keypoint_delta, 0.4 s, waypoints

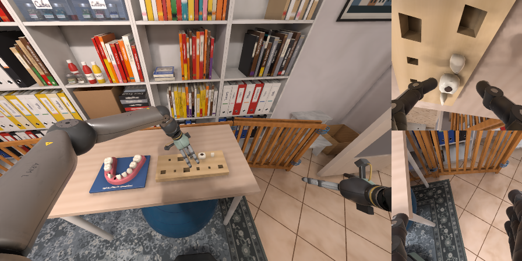R 504 481 255, 9 73 67, 100 -5 -8, 126, tips 0 -75 145, 23 74 147, 0 74 147, -23 74 147. L -38 601 504, 37 92 11, -31 1 95, 51, tips 0 35 145, 23 -101 131, 0 -33 147, -23 -102 129. Base. Camera 1442, 0 66 75, 100 0 0

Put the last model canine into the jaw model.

R499499500500501499500500499 L507505502500500504502500495t500500500i500497497m500500500r500500500 B500500500
